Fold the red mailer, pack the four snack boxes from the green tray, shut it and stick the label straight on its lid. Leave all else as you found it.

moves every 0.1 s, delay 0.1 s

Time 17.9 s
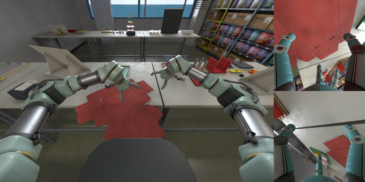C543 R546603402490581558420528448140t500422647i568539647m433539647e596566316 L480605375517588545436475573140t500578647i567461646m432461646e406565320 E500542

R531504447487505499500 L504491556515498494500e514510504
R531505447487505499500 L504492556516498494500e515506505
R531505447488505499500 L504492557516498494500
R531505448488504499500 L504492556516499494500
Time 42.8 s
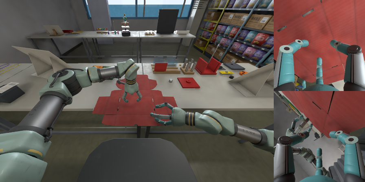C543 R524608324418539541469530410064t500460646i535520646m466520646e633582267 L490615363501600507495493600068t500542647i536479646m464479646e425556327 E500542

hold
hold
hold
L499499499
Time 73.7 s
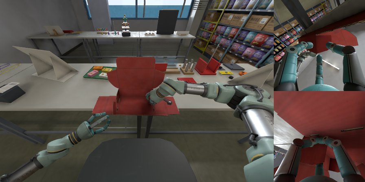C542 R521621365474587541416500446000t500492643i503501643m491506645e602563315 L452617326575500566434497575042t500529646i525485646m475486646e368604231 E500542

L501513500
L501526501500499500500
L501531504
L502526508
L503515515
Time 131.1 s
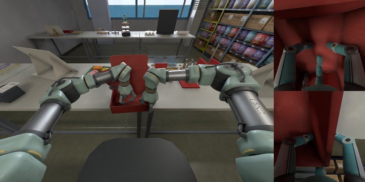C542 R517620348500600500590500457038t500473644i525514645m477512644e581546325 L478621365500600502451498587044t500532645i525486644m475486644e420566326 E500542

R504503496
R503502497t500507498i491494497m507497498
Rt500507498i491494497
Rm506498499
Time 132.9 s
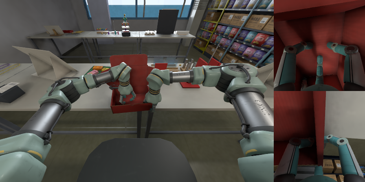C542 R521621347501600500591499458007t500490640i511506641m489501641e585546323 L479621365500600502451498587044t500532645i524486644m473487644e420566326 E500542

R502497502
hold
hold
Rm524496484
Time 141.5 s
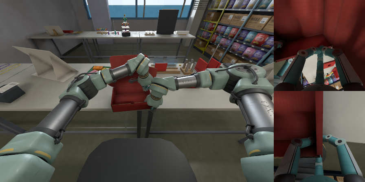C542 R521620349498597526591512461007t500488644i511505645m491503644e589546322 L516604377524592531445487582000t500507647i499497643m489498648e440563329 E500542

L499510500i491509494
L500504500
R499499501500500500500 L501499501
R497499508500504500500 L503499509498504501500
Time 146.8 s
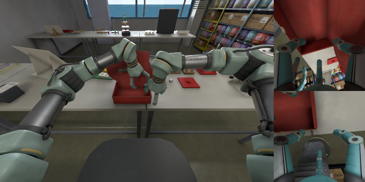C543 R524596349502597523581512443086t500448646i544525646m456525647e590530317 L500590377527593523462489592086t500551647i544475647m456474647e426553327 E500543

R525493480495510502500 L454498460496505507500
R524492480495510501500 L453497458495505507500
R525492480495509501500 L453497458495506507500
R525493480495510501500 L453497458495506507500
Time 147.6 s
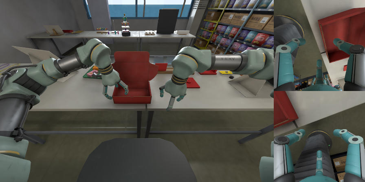C543 R542591335502599510564507423086t500449647i544525646m456525647e607529306 L467589349515598511475493597086t500551647i544475647m456474647e396548316 E500542

R525492480496510501500 L454497458495505508500
R525493479496509501500 L453497459495505507500
R525493480495509502500 L454498459495506507500
R523493481495509502500 L457498461496505507500
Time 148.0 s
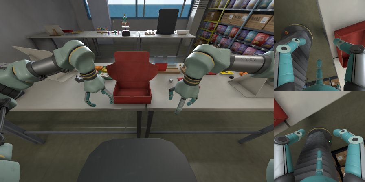C543 R552589328502600505554503416086t500449647i544525646m456525647e616530299 L450588334506600504482497598086t500551647i544475647m456474647e383545306 E500542

R516495487 L470498473497504505500
R508497493498503500500 L486498487
L497499497
hold
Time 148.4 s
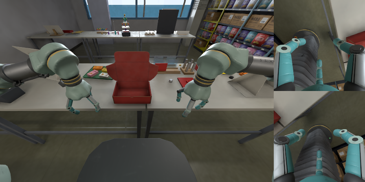C542 R558587323500600500547500412086t500449647i544525646m456525647e621531293 L438588324500600501487499599086t500551647i544475647m456474647e374543298 E500542

hold
hold
hold
hold
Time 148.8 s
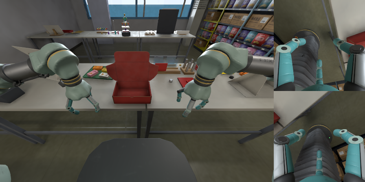C543 R558588323500600499546499411086t500449647i544525646m456525647e621531293 L438588324500600500487500599086t500551647i544475647m456474647e374543297 E500542

L501499499
hold
hold
hold
hold
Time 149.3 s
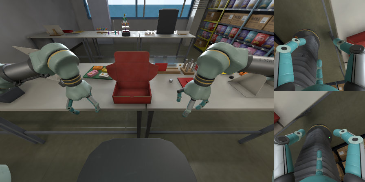C543 R558588323500600500546499411086t500449647i544525646m456525647e621531293 L438588324500600500487500599086t500551647i544475647m456474647e374543297 E500542

B503505496
B508514490
B514524482
R495498501 B519533475
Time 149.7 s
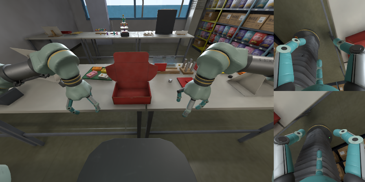C542 R558588324500600500546500411086t500449647i544525646m456525647e620531294 L437587324499600501487499599086t500551647i544475647m456474647e374543297 E500543

B525541469
B529548464
B532553460
B534557457
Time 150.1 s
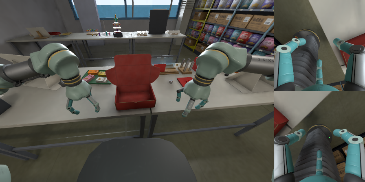C542 R558587324500600500546500411086t500449647i544525646m456525647e622531294 L438588324500600500487500599086t500551647i544475647m456474647e376543294 E500543

B536558455
B536558455
B535557457
B533554459
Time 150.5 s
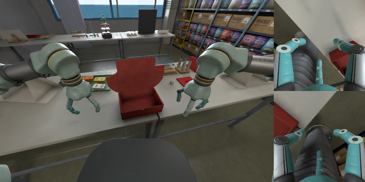C543 R558587323500600500546499411086t500449647i544525646m456525647e623531293 L438588324500600500487500599086t500551647i544475647m456474647e377543294 E500542

B530549463
B525542468
B520534474
B515525481
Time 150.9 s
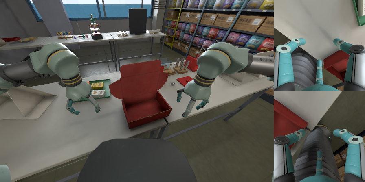C543 R558587323501600499546499411086t500449647i544525646m456525647e623531292 L438588323500600500487500599086t500551647i544475647m456474647e377543295 E500542

B509516488
hold
hold
hold
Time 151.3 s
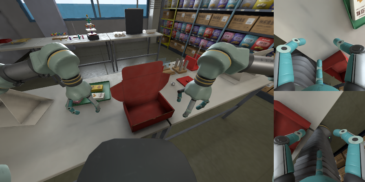C543 R559587323500600499546499411086t500449647i544525646m456525647e622531292 L439588323500600500487500599086t500551647i544475647m456474647e375543297 E500542

hold
hold
hold
hold
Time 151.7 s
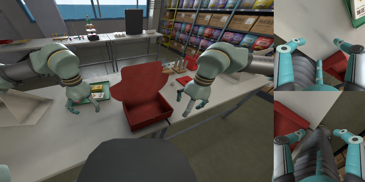C543 R558587323500600500546500411086t500449647i544525646m456525647e621531293 L438588324500600500487500599086t500551647i544475647m456474647e374543297 E500542

hold
Rt500501500i499499500m501500500 L500499500500502500500
R503499499t500509500i492495500m508495500 L498501511500513500500
R506498499t500512500i489494500m510494500 L495504523500525500500
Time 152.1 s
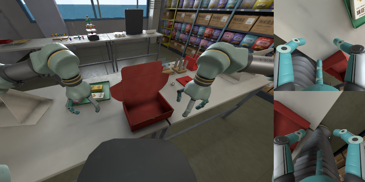C543 R558587323500600500546500411084t500450647i544525646m456525647e621531293 L438588324500600500489500599086t500551647i544475647m456474647e374543298 E500542

R508498499t500512500i489494500m510494500 L493506531500534500500
R509498499t500512500i490494500m510494500 L493506533500537500500
R508498499t500502500i499499500m502499500 L493506533501538500500
R508498499t500510497i488493497m512493497 L493506533501538500500
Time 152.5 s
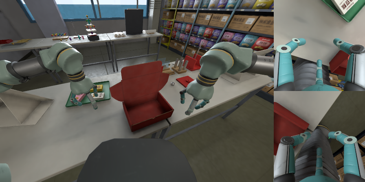C543 R561587323500600500546500411055t500465647i531518646m469518647e623531291 L436590335500600499530501596086t500551647i544475647m456474647e376541299 E500542

R508498499t500504500i497499500m503498500 L493506532501537500500
R508499499t500504500i497498500m503498500 L493506532500537500500
R508499499t500509497i488493496m512493496 L493506532501537500500
R508498499t500500501i500500501m501500501 L493506533501538500500
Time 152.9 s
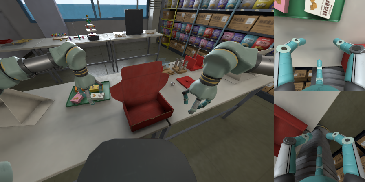C543 R564587323500600500546500411044t500470646i526515646m474515646e624531289 L433593347500600499570500572086t500551647i544475647m456474647e379540302 E500542

R508498499t500498501 L493506533501538500500
R508498499 L493506533500538500500
R508498499t500498500 L493506532501537500500
R508498499 L493507532501535500500
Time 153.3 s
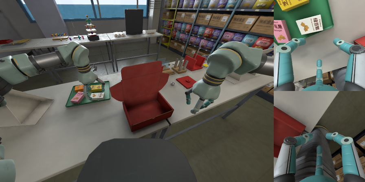C543 R567587323500600499546499411042t500471646i526515647m475515647e626532287 L430596360500600499595500532086t500551647i544475647m456474647e383538306 E500542

R508498499 L493517533501525500500
R508498499 L493527532500514500500
L495524521
L497512509
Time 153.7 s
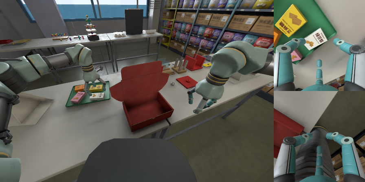C543 R570586323500600500546500411044t500470646i526515647m475515647e627532284 L428603372500600499600500504086t500551647i544475647m456474647e390540311 E500542

L499502501
hold
R500498498
L500500499t500497500i498501500m503502500
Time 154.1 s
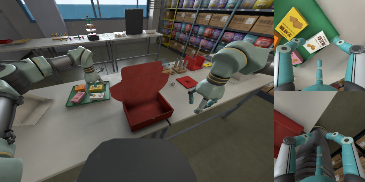C543 R570586323500600500546500411044t500470646i526515647m475515647e628532284 L428605373500600500600500504086t500551647i544475647m456474647e391542312 E500542

R500499499 L499510499501499500500t500496500i495503500m505503500
L498520498501498500500t500497500i498501500m502501500
L498526498500497500500t500496499i495503499m505503499
L498525498t500500499i501499500m499500500
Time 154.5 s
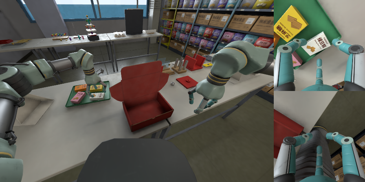C543 R570586323500600500546500411044t500470646i526515647m475515647e628532284 L427610373500600500600500505079t500548647i541477647m459476646e391544312 E500542

L499521499t500501500i501499500
L500517498t500496500i496502500m503502500
L500509499i496503500
Lt500495500i496503500
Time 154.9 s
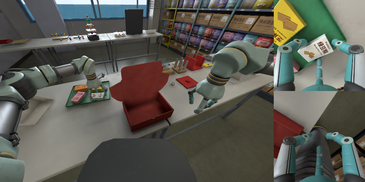C543 R570586323500600500546500411044t500470646i526515647m475515647e628532284 L427618373500600500600500507074t500545646i539478647m461478646e391549313 E500542

Lt500495500i496502500m504502500
Li496502500m504502500
Lt500496500i496502500m504502500
Lt500496500i496502500m504502500
Li495503499m504502500
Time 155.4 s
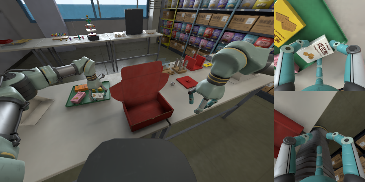C543 R570586323500600500546500411044t500470646i526515647m475515647e628532284 L427618373500600500600500507063t500539646i534480647m466480646e391550313 E500542

Lt500493498i490506497m510505498
L500499499500499500500t500489497i485509495m514508496
L500497499i486508496
L500489499t500491498
L500478498
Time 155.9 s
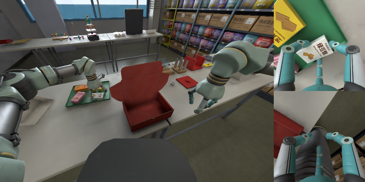C543 R570586323500600500546499411044t500470646i526515647m475515647e628532284 L427618373500600500600500507059t500537646i532482646m467481646e391550313 E500542

L500466492
L500459484500502500500
L501465467500510500500
L502476451500519500500
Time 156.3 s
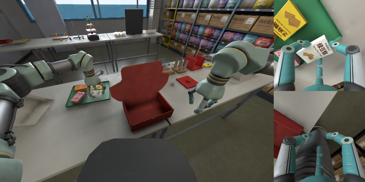C543 R570586323500600499546499411044t500470646i526515647m475515647e628532283 L427608371500600500600500507059t500538646i532482646m467481646e389544311 E500542

L503487441500525500500
L503489439500526500500
L503490438499527500500
L504489439499527500500
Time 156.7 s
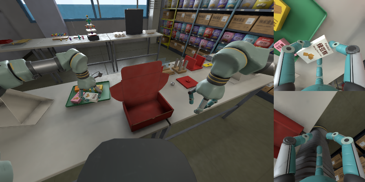C543 R570586323500600500546500411044t500470646i526515647m475515647e628532284 L428601352500600501598500480059t500538646i532482646m467481646e379539301 E500542

L509490442499527500500
L516490447499525500500
L531491458499524500500
L545493469499523500500
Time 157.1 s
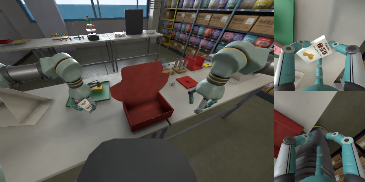C543 R570586323500600500546500411044t500470646i526515647m475515647e628532284 L431598331500600501586500449059t500538646i532482646m467481646e372537293 E500542

L555494476500522500500
L558494479500522500500
L558494484500521500500
L558495492500520500500i487506497
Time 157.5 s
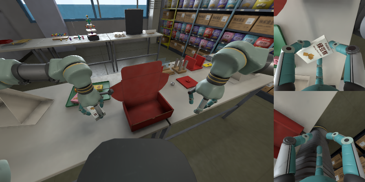C543 R570586323500600499546499411044t500470646i526515647m475515647e628532284 L449596321499600501568501427059t500538646i532482646m467481646e382534303 E500542

L558497501500518500500
L558498510501517500500
L558498515501516500500
L557498516501514500500
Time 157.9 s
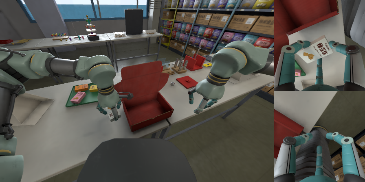C543 R570586323500600500546499411044t500470646i526515647m475515647e628532284 L470595321499600501549501413059t500537646i532481646m467481646e401531316 E500542

L554499518501509500500
L550501519502504500500
L547502521
L543503520502500500500
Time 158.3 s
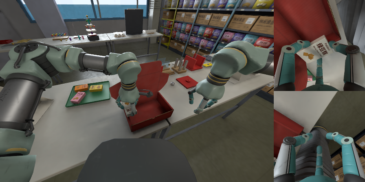C543 R570586323500600500546500411044t500470646i526515647m475515647e627532284 L490595328498600502537503407059t500537646i532481646m467481646e421529324 E500542

L529501514
L514500506
L502498500501500499500
hold
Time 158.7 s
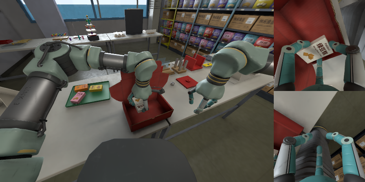C543 R570587323500600500546500411044t500470646i526515647m475515647e627532284 L502596334497600503537504407059t500537646i532481646m467481646e434530326 E500542

L498498499
hold
hold
L499499499
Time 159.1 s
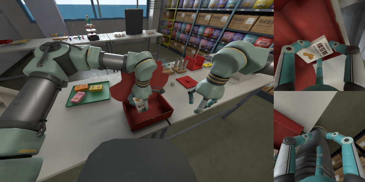C543 R570586323500600500546500411044t500470646i526515647m475515647e627532284 L502596334498600504537504407059t500537646i532481646m467481646e434530326 E500542

L498499500
hold
hold
hold
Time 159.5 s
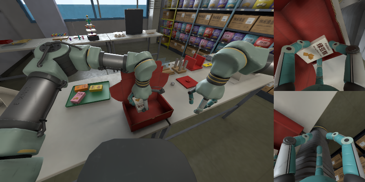C543 R570586323500600500546500411044t500470646i526515647m475515647e627532284 L502596334498600504537504407059t500537646i532481646m467481646e433530326 E500542

L499514499e502516504
L499529499
L499540498
L499540499
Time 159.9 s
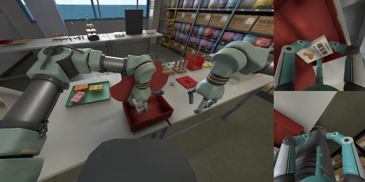C543 R570587323500600500546500411044t500470646i526515647m475515647e627532284 L502601334498600504537504407059t500537646i532481646m467481646e433534327 E500542

L499534499
L499527498
L499518498
L499513499t500493498i490505497m511505497
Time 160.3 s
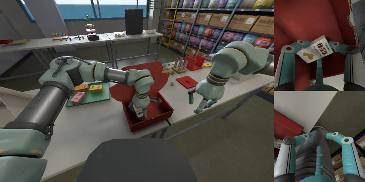C543 R570587323500600500546500411044t500470646i526515647m475515647e627532284 L502615334498600504537504407059t500537646i532481646m467481646e434543328 E500542

Lt500498499i497502499m504502499
L499502499t500501500i501500500m499500500
Lt500502500i502499500m498499500
Lt500503500i502498500m497498500
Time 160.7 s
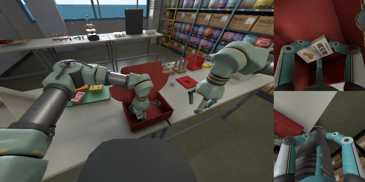C543 R570587323500600500546500411044t500470646i526515647m475515647e627532284 L502618334498600504537504407061t500538646i533481646m466481646e434546328 E500542

Lt500504500i503498500m497498500
Lt500505500i504497500m497498500
hold
hold
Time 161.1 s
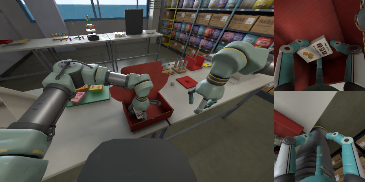C543 R570587323500600500546500411044t500470646i526515647m475515647e627532284 L502618334498600504537504407069t500543646i537479646m463479646e434546328 E500542

Lt500501501m499499500
L499497499t500501501
L499487499
L499473499
L499456499
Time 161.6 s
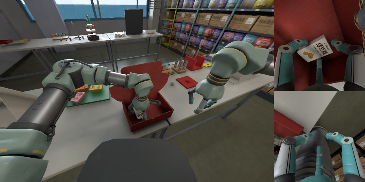C543 R570587323500600500546500411044t500470646i526515647m475515647e627532284 L502617334498600504537504407074t500545647i538478646m461478646e434545328 E500542

L497447498t500504500i504498500m496498500
L482454491499497499500t500506500i506497500m495497500
L465468483498493499500
L450481477497490499500
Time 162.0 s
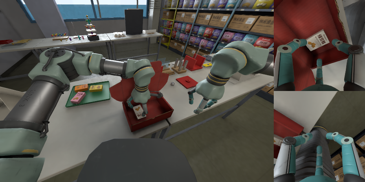C543 R570587323500600500546500411044t500470646i526515647m475515647e627532284 L500601333499600504538504408080t500549647i541476646m459476646e431533326 E500542

L445487474497488499500e445501486
L442492476498486499500
L440496479499484500500
L439498482499483500500
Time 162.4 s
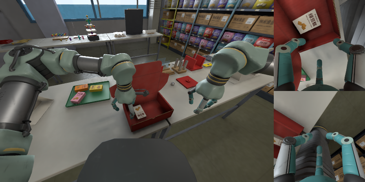C543 R570586323500600500546500411044t500470646i526515647m475515647e627532284 L482595325500600501551501414085t500551647i544475646m457475646e412532321 E500542

L439499484499482500500
L439501492499481500500
L440501502500481501500
L440502512500481501500
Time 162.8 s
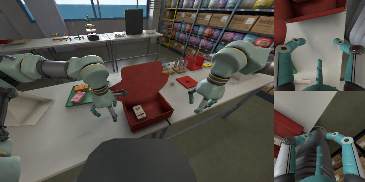C543 R570586323500600500546500411044t500470646i526515647m475515647e628532284 L460595320501600500569500427085t500551647i544475646m457475646e390534310 E500542

L441502518500481500500
L441502522500480500500
L445502525500480500500
L459502536501481501500
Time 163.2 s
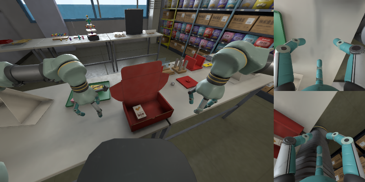C543 R570586323500600500546500411044t500470646i526515647m475515647e628532284 L438596325501600500584499446085t500551647i544475646m457475646e374536296 E500542

L475503549502482501500
L487503559503482501500
L491503561503482500500
L490502561503482500500
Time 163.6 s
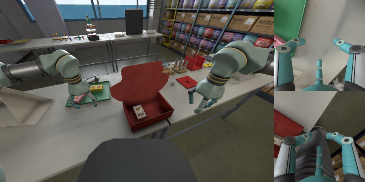C543 R570586323500600500546500411044t500470646i526515647m475515647e628532284 L427598342500600501595500468085t500551647i544475646m457475646e373538295 E500542

L489502560503483500500
L489502561504483500500
L490503561504482500500
L491503561504482500500
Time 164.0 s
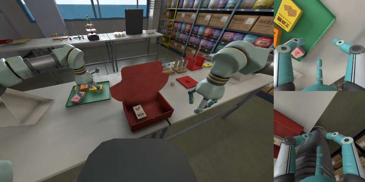C543 R570586323500600500546499411044t500470646i526515647m475515647e628532284 L423599364500600504599500489085t500551647i544475646m457475646e382539304 E500542

L491503559504483500500
L492508554503488500500
L492513548502492500500
L494514537
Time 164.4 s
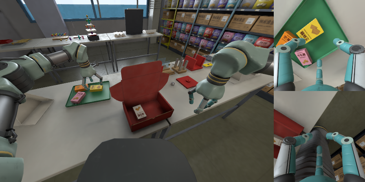C543 R570586323500600500546499411044t500470646i526515647m475515647e628532284 L419601386499600507599500511085t500551647i544475646m457475646e395541315 E500542

L497508521
L500502507502500501500
hold
hold
